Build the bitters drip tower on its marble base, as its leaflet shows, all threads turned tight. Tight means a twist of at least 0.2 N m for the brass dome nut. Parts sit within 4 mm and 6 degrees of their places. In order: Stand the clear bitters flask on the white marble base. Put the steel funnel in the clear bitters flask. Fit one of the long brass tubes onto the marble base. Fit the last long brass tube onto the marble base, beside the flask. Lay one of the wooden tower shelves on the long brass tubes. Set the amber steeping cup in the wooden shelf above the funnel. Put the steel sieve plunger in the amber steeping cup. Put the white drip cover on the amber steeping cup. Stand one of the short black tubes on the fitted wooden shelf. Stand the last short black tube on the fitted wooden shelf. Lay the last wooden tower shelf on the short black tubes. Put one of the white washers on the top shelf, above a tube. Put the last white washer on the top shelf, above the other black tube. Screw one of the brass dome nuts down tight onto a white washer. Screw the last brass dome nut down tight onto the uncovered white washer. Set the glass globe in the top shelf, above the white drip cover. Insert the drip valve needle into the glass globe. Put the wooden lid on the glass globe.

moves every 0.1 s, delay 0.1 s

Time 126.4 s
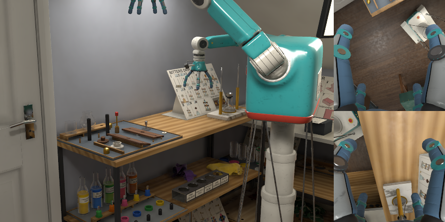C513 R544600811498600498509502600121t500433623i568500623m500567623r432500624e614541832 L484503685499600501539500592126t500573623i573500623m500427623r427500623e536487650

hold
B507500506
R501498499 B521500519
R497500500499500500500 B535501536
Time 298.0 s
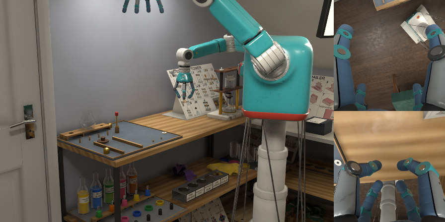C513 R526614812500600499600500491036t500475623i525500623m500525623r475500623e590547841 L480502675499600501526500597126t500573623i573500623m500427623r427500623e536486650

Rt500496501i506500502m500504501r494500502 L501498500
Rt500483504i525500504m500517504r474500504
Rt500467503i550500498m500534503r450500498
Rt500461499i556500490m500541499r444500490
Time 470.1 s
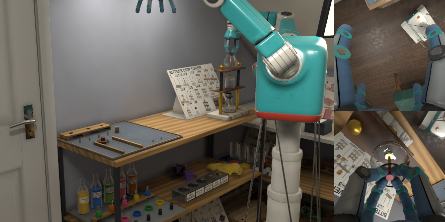C513 R594564871497600498435497424012t500488623i512500623m500513623r487500623e657520836 L492502679499600500532500595126t500573623i573500623m500427623r427500623e547486651

Rt500496500i504500500m500504500r496500500
Ri504500500r496500500
Rt500496500i505500500m500503500r496500500
Rt500496501m500503500r496500500
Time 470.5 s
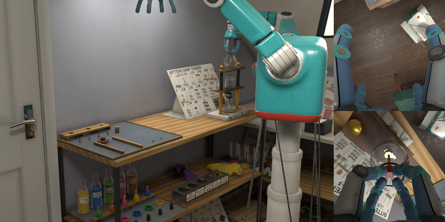C513 R594564871497600498435497424016t500486622i514500622m500516623r485500622e657520836 L492502679499600500532500595126t500573623i573500623m500427623r427500623e547486651

Rt500495501i505500501m500504500r495500501
hold
Ri505500502m500504501
Rt500495502m500504502r495500502
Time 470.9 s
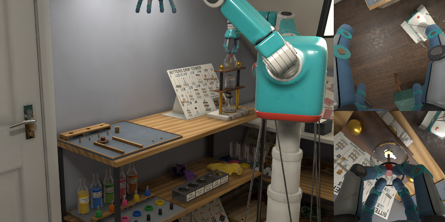C513 R594563871497600498435497424018t500485622i515500622m500517622r484500622e657520836 L492502679499600501532500595126t500573623i573500623m500427623r427500623e547486651

R501500500i506500502m500504502r495500502
R501497500t500498501i501500501m500502501r499500501
R501491500t500502499i495500498m500496498r505500498
R498484498t500502499i496500498m500496498r505500498
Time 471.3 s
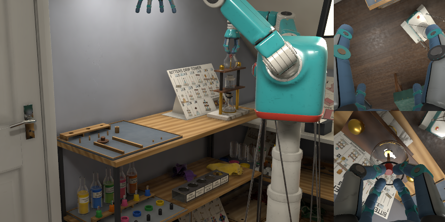C513 R594563871497600498435497424022t500483622i517500622m500518622r482500623e657519836 L492502679499600501532500595126t500573623i573500623m500427623r427500623e547486651

R492477494t500498500i501500499m500501499r499500499
R483482488t500491502i510500502m500508502r490500502
R473496483t500490501i512500502m500511502r488500502
R466510479t500493501m500508502e478494500
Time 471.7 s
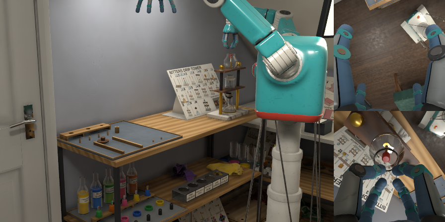C513 R590556869497600498434497425023t500481622i517500621m500518621r483500622e654518836 L492502679499600500532500595126t500573623i573500623m500427623r427500623e547486651

R462519476
R460522474500500500500
R459525474t500499500
R459525475500500500500
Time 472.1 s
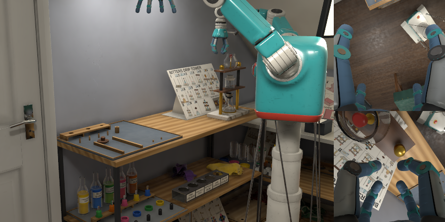C513 R574563859498600498434497425037t500475623i525500623m500526623r474500623e643516836 L492502679499600500532500595126t500573623i573500623m500427623r427500623e547486651

R459524475
R460524475
R462526475
R465530477500499500500
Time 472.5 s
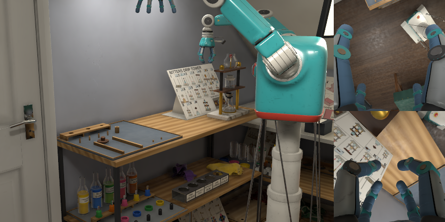C513 R555575849498600498434498425038t500474623i526500623m500526623r474500623e627518835 L492502679499600500532500595126t500573623i573500623m500427623r427500623e547486651

R468534480
R472537483
R477540485e472515492
R483543488501500500500
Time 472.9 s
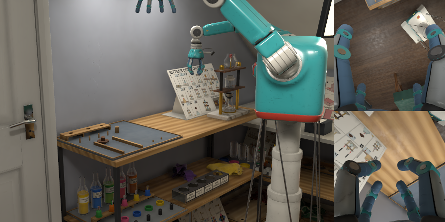C513 R541590840499600498435498424038t500474623i526500623m500526623r474500623e612524832 L492502679499600500532500595126t500573623i573500623m500427623r427500623e547486651

R487546491
R491548494
R496546497
R499537498
